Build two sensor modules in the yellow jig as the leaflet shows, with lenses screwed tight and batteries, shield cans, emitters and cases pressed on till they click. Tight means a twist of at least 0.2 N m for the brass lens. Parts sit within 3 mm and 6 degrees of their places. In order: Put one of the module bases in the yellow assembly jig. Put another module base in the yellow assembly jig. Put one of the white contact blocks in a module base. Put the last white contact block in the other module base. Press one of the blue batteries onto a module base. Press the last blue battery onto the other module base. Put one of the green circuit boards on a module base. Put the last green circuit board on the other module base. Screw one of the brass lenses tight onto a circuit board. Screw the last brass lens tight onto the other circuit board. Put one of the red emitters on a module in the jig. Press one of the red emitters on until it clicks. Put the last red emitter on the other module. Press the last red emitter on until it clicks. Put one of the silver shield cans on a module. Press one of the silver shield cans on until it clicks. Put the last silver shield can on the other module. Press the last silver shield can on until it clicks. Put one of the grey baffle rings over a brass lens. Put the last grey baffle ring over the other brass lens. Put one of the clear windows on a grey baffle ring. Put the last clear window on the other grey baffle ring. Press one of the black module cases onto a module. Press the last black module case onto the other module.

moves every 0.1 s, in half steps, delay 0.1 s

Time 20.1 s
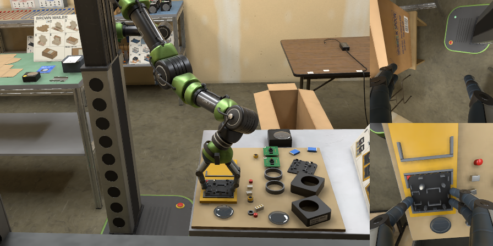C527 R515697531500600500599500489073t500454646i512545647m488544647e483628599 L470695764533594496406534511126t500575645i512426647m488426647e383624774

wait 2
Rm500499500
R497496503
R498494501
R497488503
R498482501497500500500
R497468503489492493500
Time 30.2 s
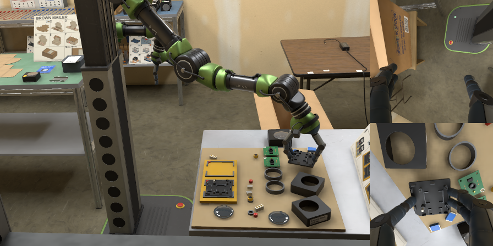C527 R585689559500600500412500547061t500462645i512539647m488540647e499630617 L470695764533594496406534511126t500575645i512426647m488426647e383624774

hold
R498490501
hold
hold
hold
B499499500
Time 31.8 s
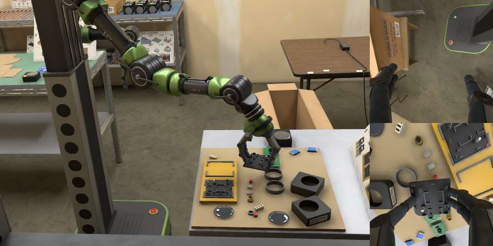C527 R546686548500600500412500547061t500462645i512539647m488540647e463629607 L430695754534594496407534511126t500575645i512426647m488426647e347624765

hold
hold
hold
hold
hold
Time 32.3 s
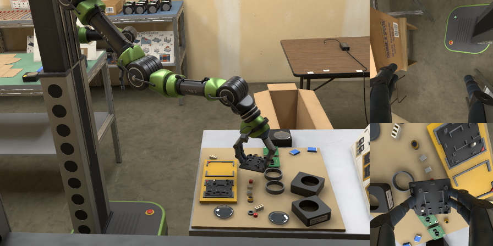C527 R545687548499600500412500547061t500462645i512539647m488540647e458629606 L429695753533594496406533511126t500575645i512426647m488426647e342624763

hold
hold
hold
hold
R497498505500492500500 L500500503
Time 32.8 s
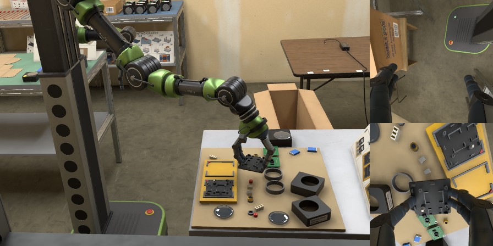C527 R544687548500600500412500547061t500462645i512539647m488540647e458629606 L428695753533594496406534511126t500575645i512426647m488426647e342624763

R490500506500482500500
R479502510500462500500
R472502516500444500500
R467504520500428500500
R464508523500420500500
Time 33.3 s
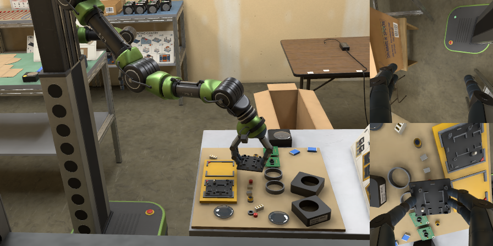C527 R541687549499600500404499528061t500462645i512539647m488540647e456631606 L428695753533594496406534511126t500575645i512426647m488426647e341624763

R464508523502414499500
R463508524502412499500
R461506522502412499500
R461506525502412499500
R460504524502412499500
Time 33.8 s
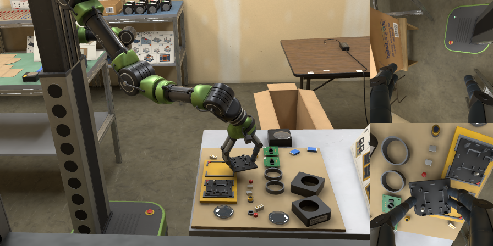C527 R534690554499600500404499470061t500462645i512539647m488540647e451634604 L428695753533594496406534511126t500575645i512426647m488426647e341624763

R460502524502412499500
R463502524500412500500
R463502524500412500500
R463504524500412500500
R463506524501412502500
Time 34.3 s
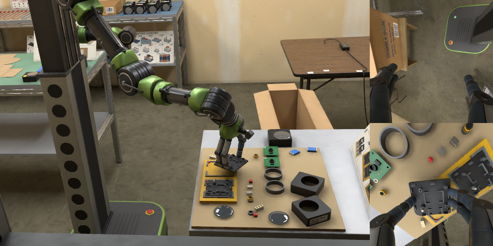C527 R527691558500600499438499422061t500462645i512539647m488540647e451632602 L428695753533594496406534511126t500575645i512426647m488426647e341624763

R464510523501418502500
R468512522501428502500
R475514516501446502500
R482512513501464502500
R491506508500480500500
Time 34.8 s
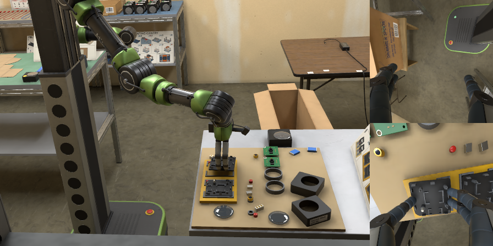C527 R521693562500600500483500401061t500462645i512539647m488540647e453630601 L428695753533594496406534511126t500575645i512426647m488426647e341624763

R494502505500490500500
hold
R497498503500498500500
hold
hold
hold
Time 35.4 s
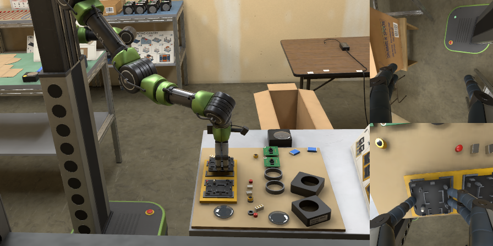C527 R520694562500600500490500401061t500462645i512539647m488540647e453630601 L428695753533594496406534511126t500575645i512426647m488426647e341624763

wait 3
R494498500
R492498497500502500500
R490502495
R492504497
R494506500
R497506500
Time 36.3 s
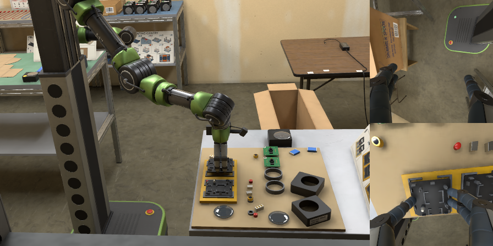C527 R519695561500600500489500401061t500462645i512539647m488540647e453630601 L428695753533594496406534511126t500575645i512426647m488426647e341624763

R498508501
R498508501
R497506503
R497504503
R497504503
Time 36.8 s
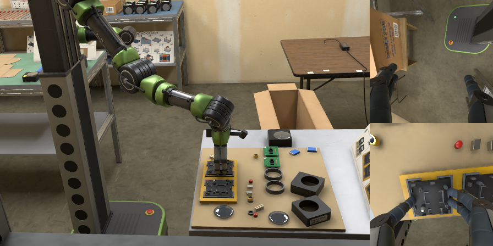C527 R519697561500600500489500401061t500462645i512539647m488540647e453630600 L428695753533594496406534511126t500575645i512426647m488426647e341624763

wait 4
Rt500516497i500487498m500487498
Rt500503500i500497500m500497500
Rt500494501i500504500m500504500
Rt500492501i500505500m500505500
Rt500492500i500506499m500506499
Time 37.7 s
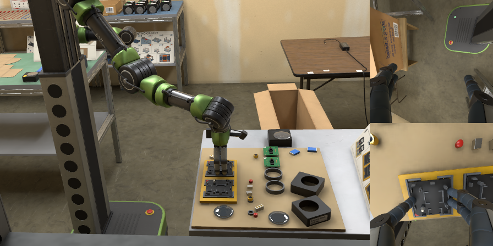C527 R519698561500600500489500401061t500461645i512539647m488540647e453630600 L428695753533594496406534511126t500575645i512426647m488426647e341624763

R498498501m500504500
Rt500499500i500505500m500504500
Ri500502500m500502500
Rt500501500i500500501m500501500
Ri500499500
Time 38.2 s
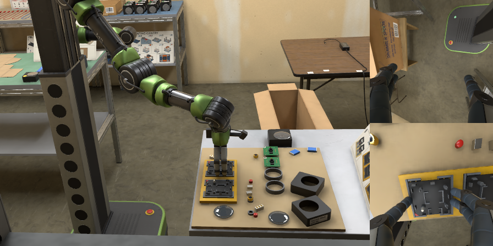C527 R519698561500600500489500401074t500454646i512546646m488545647e453630600 L428695753533594496406534511126t500575645i512426647m488426647e341624763

R498496501m500499500
R498494504
R498488504
R498482504497500497500
R497472505490500488500
R495464510481498477500t500504500i500496500m500496500
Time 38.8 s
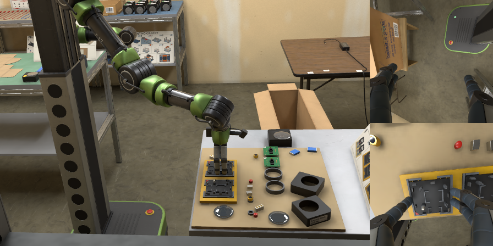C527 R519695561501600499489499401073t500455646i512545647m488545647e452631601 L428695753533594496406534511126t500575645i512426647m488426647e341624763

R490462516467492465500t500512500i500488500m500488500
R487462522458484457500t500512500i500488500m500488500
R485466529451468458500t500512500i500488500m500488500
R485470529448456463500t500512500i500488500m500488500
R488474529445444473500t500512500i500488500m500488500
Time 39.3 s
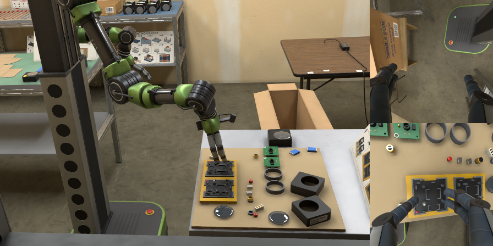C527 R518689564528593475499474403043t500470646i512530647m488530647e437647616 L428695753533594496406534511126t500575645i512426647m488426647e341624763

R490478525445438481500t500513500i500488500m500488500
R491482523445432491500t500503500i500498500m500498500
R490486522446430499500t500509497i500493498m500493498
R491490521449430504500t500501500i500498500m500498500
R491494521451430510500t500509497i500493498m500493498
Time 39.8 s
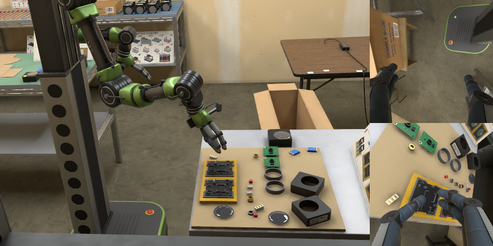C527 R517685568548579462532444424020t500482645i512520646m488520646e429652625 L428695753533594496406534511126t500575645i512426647m488426647e341624763

R493496519452428517500t500500501i500499501m500499501
R493498516453428522500t500504499i500497499m500497499
R493500516457428526500t500509497i500492498m500492498
R495500515459428529500t500501500i500499500m500499500
R496500517462428535500t500506498i500495499m500495499
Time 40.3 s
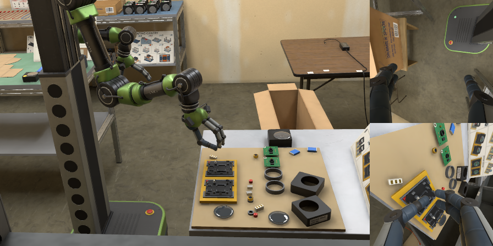C527 R516685571558574465570433474005t500490643i512512645m488512645e425655631 L428695753533594496406534511126t500575645i512426647m488426647e341624763

R496502517464430538500t500493503i500503502m500504502
R494504518468430543500
R494506518474432546500
R496508520476432549500t500497501
R496510520482432552500i500501500
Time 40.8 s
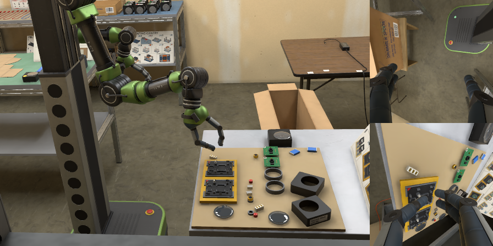C527 R515686574552582474586452520014t500484645i512515646m488516647e427654632 L428695753533594496406534511126t500575645i512426647m488426647e341624763

R497514521487432556500
R497518521493434556500
R497520524500436558500
R497522524505438559500
R495524525511444556500
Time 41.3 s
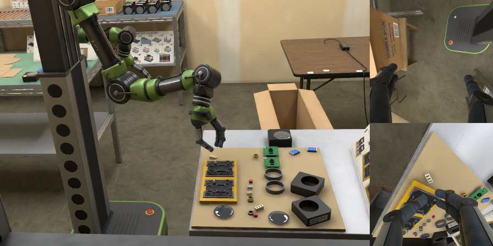C527 R514690579527595487578486561015t500483646i512516646m488516647e435652631 L428695753533594496406534511126t500575645i512426647m488426647e341624763

R495524522515452548500
R497520518514464535500
R498514513509476523500
R497508508505486512500
hold
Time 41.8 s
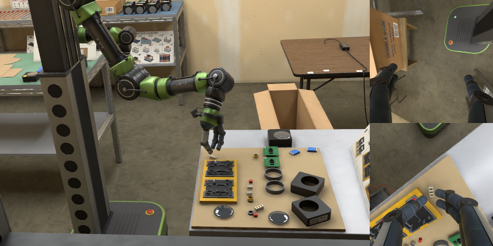C527 R513694583501600499560500580015t500483646i512516646m488516647e443648629 L428695753533594496406534511126t500575645i512426647m488426647e341624763

R497502503501496502500
L498500501
hold
hold
hold
hold
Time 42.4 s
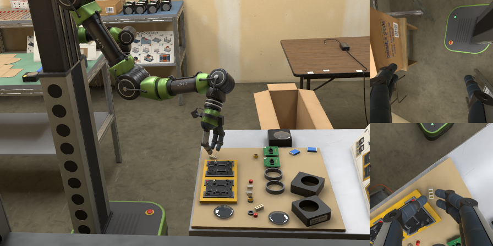C527 R513695583500600500558500581015t500483646i512516646m488516647e443648629 L428695753533594496406534511126t500575645i512426647m488426647e341624763

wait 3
R500506500
R500512500
R501520502500502500500
R501524502
R500524500
R498522501
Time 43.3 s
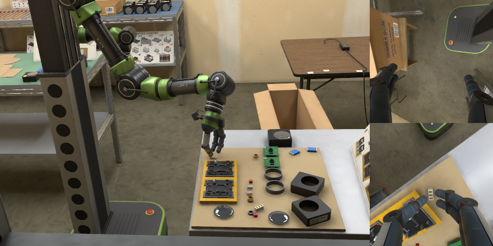C527 R513698583500600500559500581015t500483646i512516646m488516647e444647629 L428695753533594496406534511126t500575645i512426647m488426647e341624763

R498516501
R498510501
hold
Rt500499500
Rt500498500
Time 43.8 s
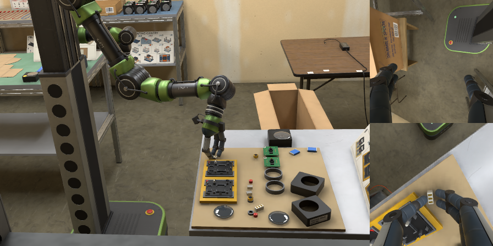C527 R513701583500600500559500581015t500484645i512516646m488516647e444647629 L428695753533594496406534511126t500575645i512426647m488426647e341624763

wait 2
Rt500504500i500495500m500495500
hold
Rm500495500
Rt500504500i500495500m500495500
Rt500502499i500498499m500498499
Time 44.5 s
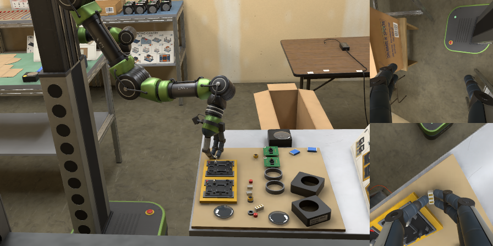C527 R513701583500600500559500581008t500486645i512512647m488512647e444647629 L428695753533594496406534511126t500575645i512426647m488426647e341624763

Rt500507497i500495498m500495498
Rt500511495i500492496m500491496
Rt500512495i500491496m500491496
Rt500512495i500490496m500490496
hold
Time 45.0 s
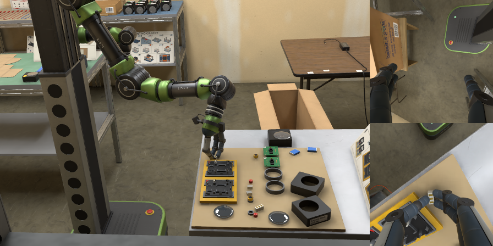C527 R513701583500600500559500581006t500488645i512511646m488511646e444647629 L428695753533594496406534511126t500575645i512426647m488426647e341624763

hold
R497484500
R497466500
R497444500
R498434501
R498434501
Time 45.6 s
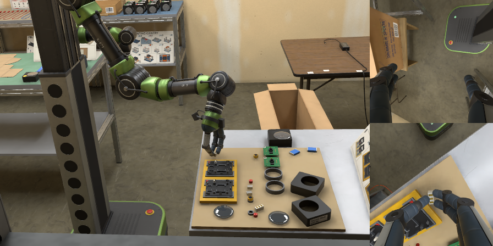C527 R513696583500600500559500581006t500488645i512511646m488511646e444647629 L428695753533594496406534511126t500575645i512426647m488426647e341624763

R498444501
R498464501
R498480501
hold
hold
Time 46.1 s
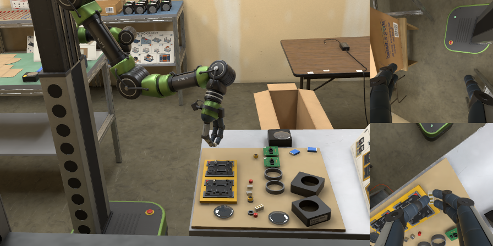C527 R513687583500600500559500581006t500488645i512511646m488511646e445647628 L428695753533594496406534511126t500575645i512426647m488426647e341624763

hold
hold
B500498500
B501493500
B503485500
B504477500
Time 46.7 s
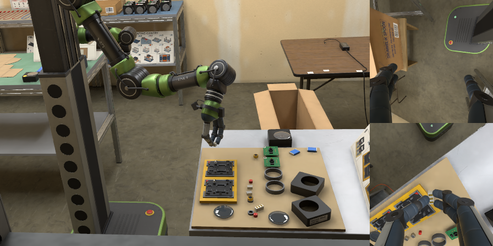C527 R513686581500600500559500581006t500488645i512511646m488511646e445647625 L428695751533594495406534511126t500575645i512426647m488426647e342624760

B505469500
B506462500
B508455500
B509449500
B510444500
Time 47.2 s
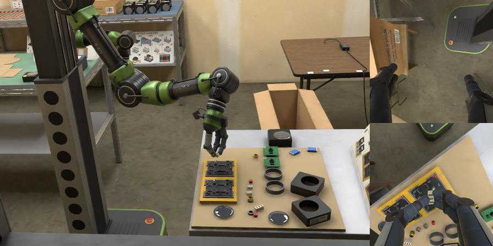C527 R515687559500600500559500581006t500488645i512511646m488511646e446647604 L430695730533594496406534511126t500575645i512426647m488426647e343624739

B510440500
B510437500
B511434500
B512432500
B512431500
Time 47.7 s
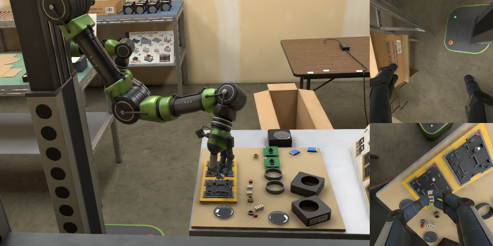C527 R517687525500600500559500581006t500488645i512511646m488511646e448647570 L432695695533594496406534511126t500575645i512426647m488426647e345624705

B511432500
B511434500
B511436500
B511439500
B510443500
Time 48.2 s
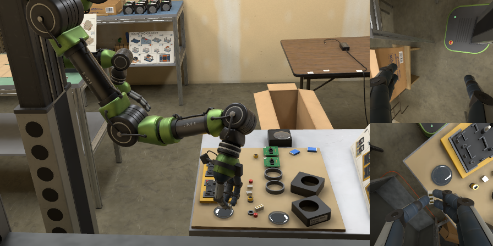C527 R519687489500600500559500581006t500488645i512511646m488511646e450647535 L434695660533594496406534511126t500575645i512426647m488426647e347624670

B509449500
B507455500
B506461500
B505467500
B505475500
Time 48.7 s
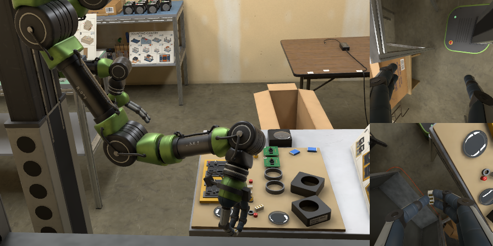C527 R520687468500600500559500581006t500488645i512511646m488511646e451647516 L435695638533594496406534511126t500575645i512426647m488426647e348624650

B503483500
B502492500
hold
hold
hold
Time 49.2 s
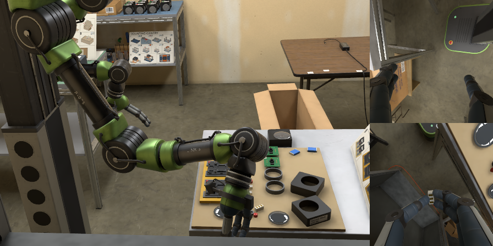C527 R520687462500600500559500581006t500488645i512511646m488511646e452647508 L435695632533594496406534511126t500575645i512426647m488426647e348624642

hold
R497500497
hold
hold
hold
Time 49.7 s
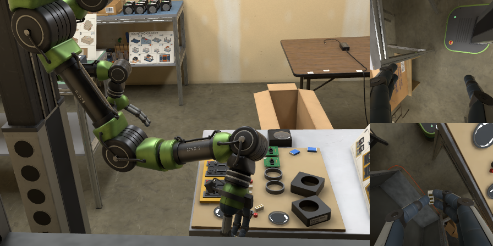C527 R520687462500600500559500581006t500488645i512511646m488511646e452647508 L435695632533594496406534511126t500575645i512426647m488426647e348624642

hold
R495498512500492500500
R494500524500480500500
R489500546500462500500
R486502567500444500500
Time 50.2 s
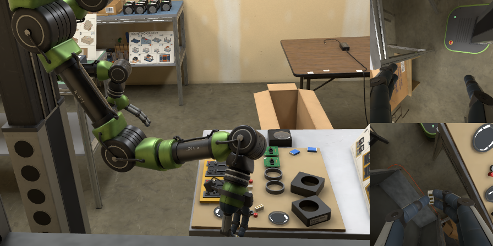C527 R520687465500600500552500586006t500488645i512511646m488511646e450648509 L435695633533594496406534511126t500575645i512426647m488426647e348624642

R483502588500428500500
R479502599500418500500
R479502605499414498500
R477502606499412498500
R477504606500412500500
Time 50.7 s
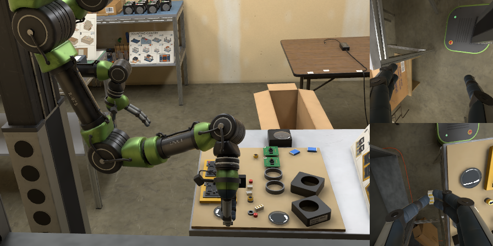C527 R517688481500600500507500600006t500488645i512511646m488511646e439654517 L435695633533594496406534511126t500575645i512426647m488426647e348624642

R479504605500412500500
R479502605500412500500
R480502606502412499500
R480500606502410499500
R480500606502410499500
